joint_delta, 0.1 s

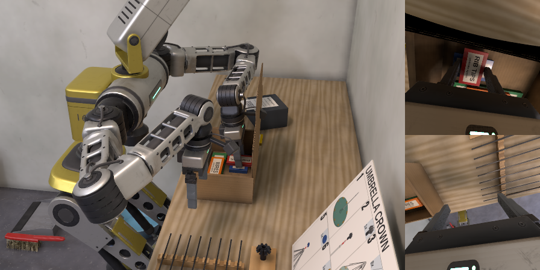R joints 94 74 -72 137 -73 104 -115, 285 -260 142, 0 0 -100, 0 -100 0, 110. L joints 85 32 -91 128 74 -91 98, 341 76 29, 18 0 -98, 4 -100 0, 56. Torso joints 228. Base. Camera 507 -1248 858, -18 85 -49, 98 20 -1

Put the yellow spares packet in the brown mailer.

R500500500500500500500500 L512499513505520490503507 B500500500
